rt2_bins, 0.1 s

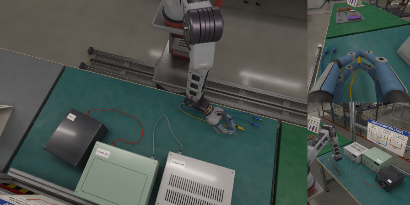R 680 407 86, 22 84 -50, 97 -25 0, 0, tips 18 -3 146, 18 6 148, -18 9 147, -18 -6 147. Base. Camera 1059 192 1092, -37 -17 -91, -31 95 -6

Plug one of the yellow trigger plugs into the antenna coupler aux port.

0 134 111 131 129 130 116 255 128 128 128 128 128 128 128 128 128 128 128 128 128 128 128
